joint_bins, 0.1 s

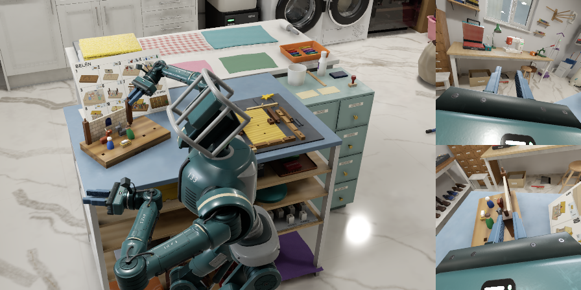R joints 59 112 -70 60 -13 83 -89, 304 -664 159, 74 49 -47, 55 -83 0, 19. L joints 84 28 -90 137 -6 -94 -92, 455 13 187, 97 -26 0, -26 -97 -1, 30. Torso joints 314. Base. Camera 276 1331 1225, -15 -82 -55, -98 18 0

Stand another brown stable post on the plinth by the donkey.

128 127 128 129 128 126 128 0 128 128 128 128 128 128 128 71 128 128 128 128
